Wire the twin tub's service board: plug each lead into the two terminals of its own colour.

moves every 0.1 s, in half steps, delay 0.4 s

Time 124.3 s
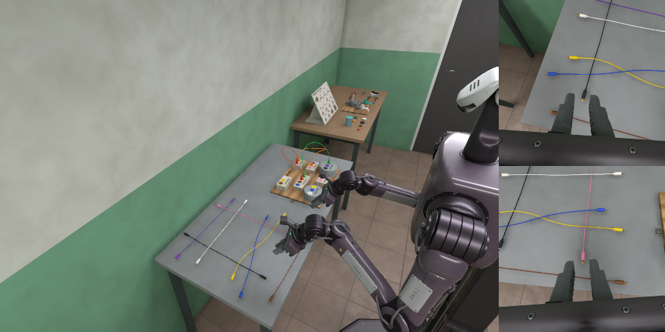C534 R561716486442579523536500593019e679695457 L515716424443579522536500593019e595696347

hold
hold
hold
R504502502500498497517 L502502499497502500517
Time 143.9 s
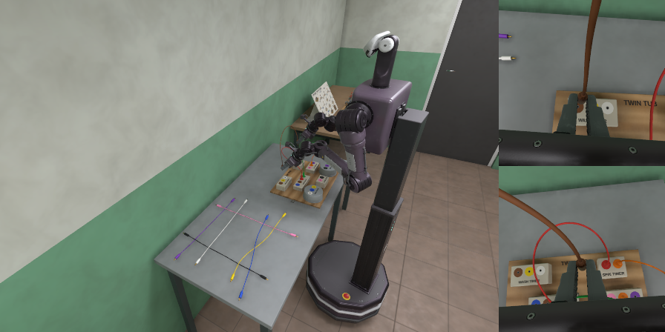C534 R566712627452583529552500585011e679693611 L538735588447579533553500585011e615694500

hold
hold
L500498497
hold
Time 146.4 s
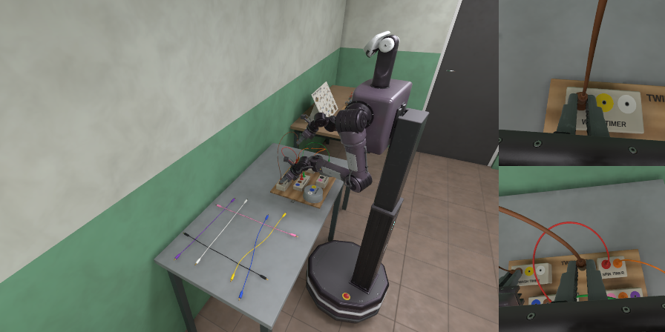C534 R566712627452582530552500585011e679693611 L537758588446578532552500586011e616694501

hold
L503516497
L503510497499500496500
L501502499
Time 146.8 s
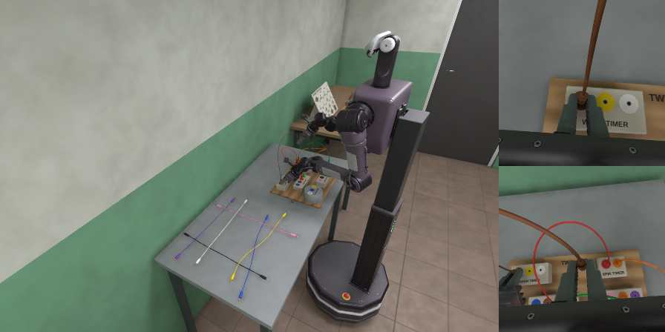C534 R566712626452582530552500585011e679693611 L537759588446578532551501586011e615694501

L503496500500500497500
hold
hold
hold
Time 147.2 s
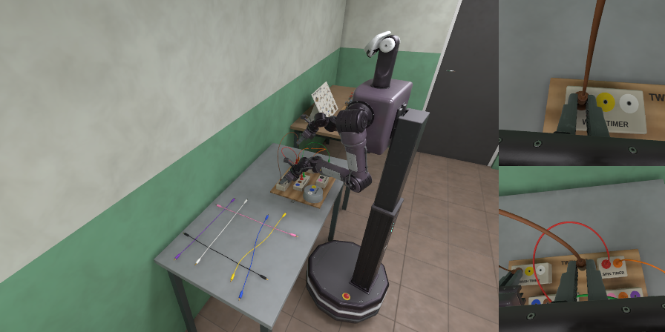C534 R566712627452582530552500585011e679693611 L537759588446578532552501586011e616694501

hold
hold
L503496500501500501510
L503496500501500501508
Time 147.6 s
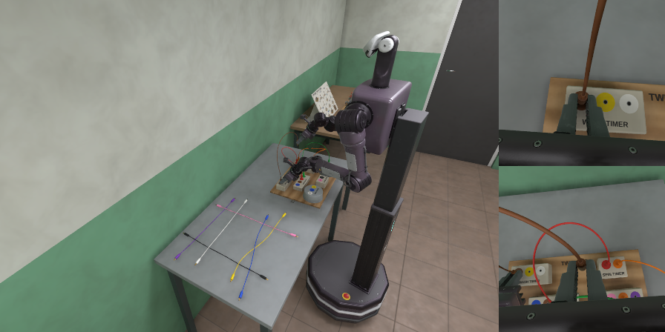C534 R566712627452582530552500585011e679693611 L537759588447579531552500586011e616694501

hold
hold
hold
hold
L505492493
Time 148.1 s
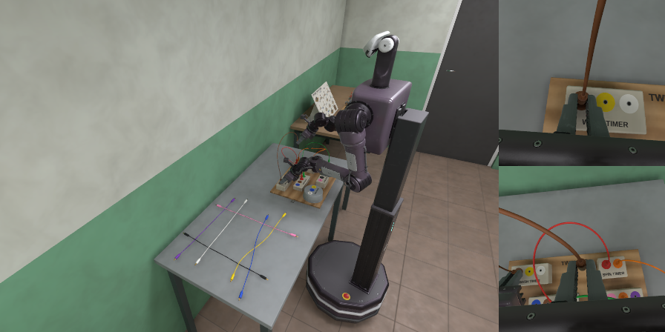C534 R566712627452582530552500585011e679693611 L537759588447579531551501586011e616694501

L513478488
L523456484
L529430482
L526408484
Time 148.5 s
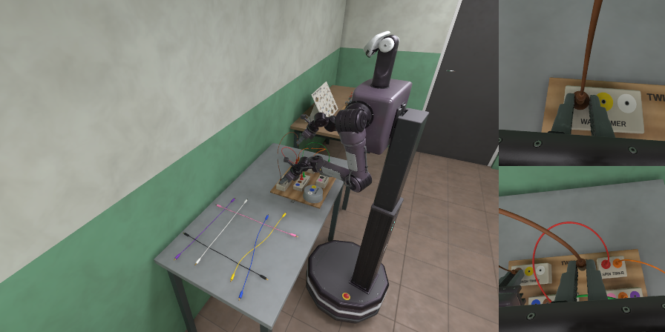C534 R566712627452582530552500585011e679693611 L537758588447578532551500586019e616694501

L516394491501500504500
L506390495505500509500
L500390497508500512500
R504498483501500501500 L483402494508500515500
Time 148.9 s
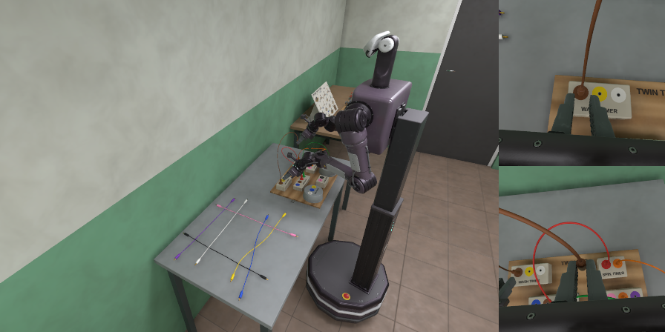C534 R566712626452582530552500585011e679693611 L543743585447578532552500586019e620692496

R509498457 L455420487506500513500
R512496421501500501500 L423446478507500510500
R517498388500500503500 L390474468
R522508375500498503500e446448598 L381492464
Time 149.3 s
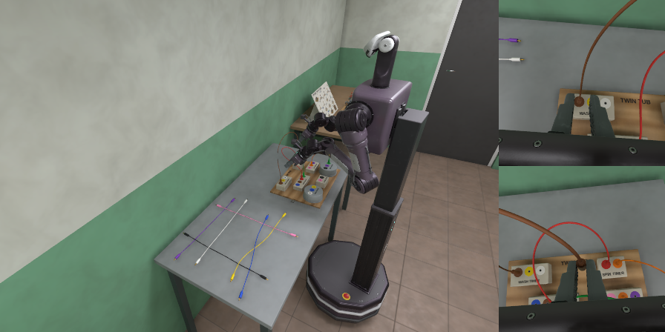C534 R566712626452582530552500585011e679693611 L543723584442573535552500586019e621692496

R520522379501498501500e423454570 L397498467
R512542409501500501500 L429500475
R497570452500500503500 L468500486501500501500
R485592487500498503500
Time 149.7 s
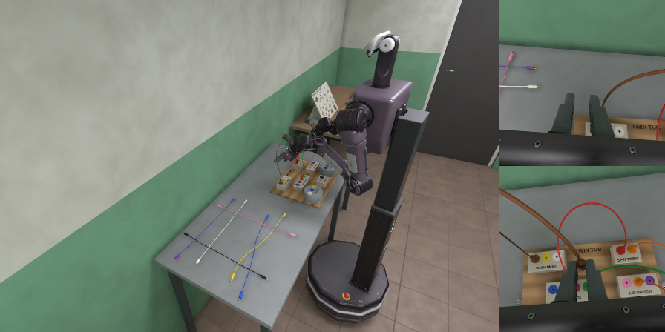C534 R569712607450581531552500585011e676685629 L524713579437568537552500586019e614694495

R480602505500498503500 L504498499
R484604509
R490604504
R497592500
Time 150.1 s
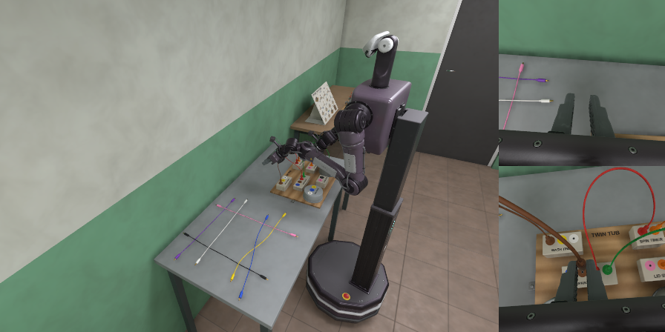C534 R569727593448579532552500585011e658674642 L511713575437568538552500586019e611695497

R501570499
R503544497e486504491
R503518497e490500495
R501504499e499500499
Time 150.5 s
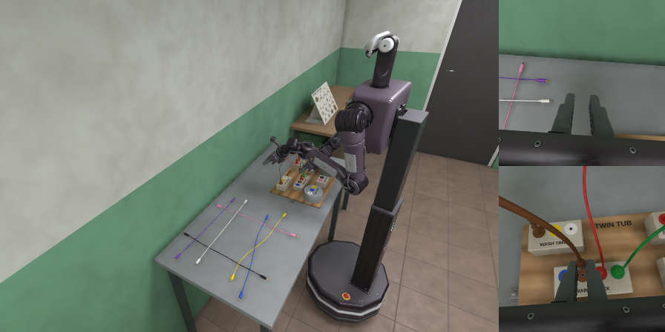C534 R566747594448579532552500585011e653674641 L511713575437568538552500586019e611695497

Re501502499
hold
hold
hold
